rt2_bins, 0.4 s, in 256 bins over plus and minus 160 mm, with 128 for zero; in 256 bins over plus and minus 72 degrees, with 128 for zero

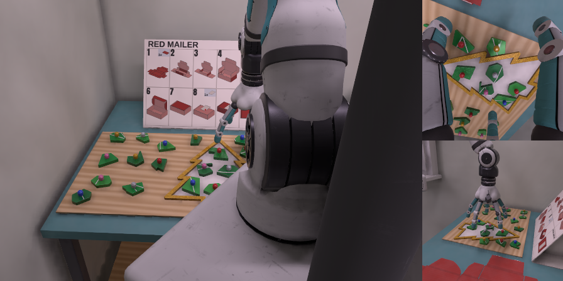R 335 -355 907, 0 0 -100, 0 100 0, 158, tips 0 -90 147, 85 -28 147, 53 73 147, -53 73 147, -85 -28 147. Base. Camera -73 354 1412, 51 -67 -55, -80 -60 0

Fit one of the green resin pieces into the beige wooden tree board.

0 127 128 112 128 128 128 0 128 128 128 128 128 128 128 128 128 128 128 128 128 128 128 128 128 128
